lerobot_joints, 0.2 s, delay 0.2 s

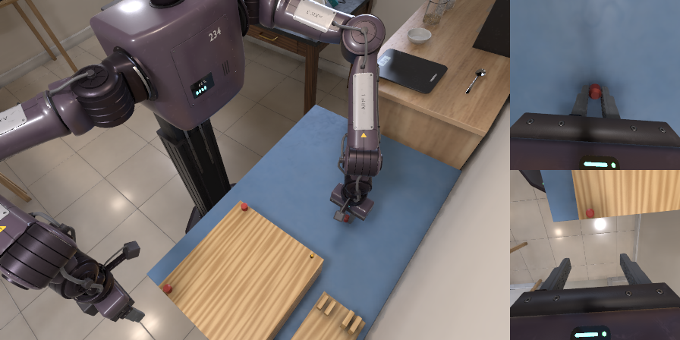R joints 79 109 -86 121 -83 0 12, 278 -474 219, 0 0 -100, 100 1 0, 81. L joints 81 15 -123 71 -54 3 -120, 505 99 16, 0 0 -100, -100 -1 0, 19. Torso joints 802. Base. Camera 653 -364 901, -45 39 -80, 75 65 -10
{"right_j1.pos": 79.4, "right_j2.pos": 108.7, "right_j3.pos": -85.7, "right_j4.pos": 121.4, "right_j5.pos": -83.3, "right_j6.pos": 0.0, "right_j7.pos": 12.5, "right_grip.pos": 74, "left_j1.pos": 81.4, "left_j2.pos": 14.9, "left_j3.pos": -123.0, "left_j4.pos": 71.5, "left_j5.pos": -53.7, "left_j6.pos": 2.5, "left_j7.pos": -119.5, "left_grip.pos": 17, "t1.pos": 802.0, "forward.pos": 0.0, "left.pos": 0.0, "turn_left.pos": 0.0}

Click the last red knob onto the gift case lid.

{"right_j1.pos": 79.4, "right_j2.pos": 108.8, "right_j3.pos": -85.7, "right_j4.pos": 121.4, "right_j5.pos": -83.3, "right_j6.pos": 0.0, "right_j7.pos": 12.5, "right_grip.pos": 74, "left_j1.pos": 81.9, "left_j2.pos": 15.2, "left_j3.pos": -122.8, "left_j4.pos": 72.3, "left_j5.pos": -54.1, "left_j6.pos": 2.5, "left_j7.pos": -119.3, "left_grip.pos": 0, "t1.pos": 802.0, "forward.pos": -0.1, "left.pos": 0.0, "turn_left.pos": 0.0}
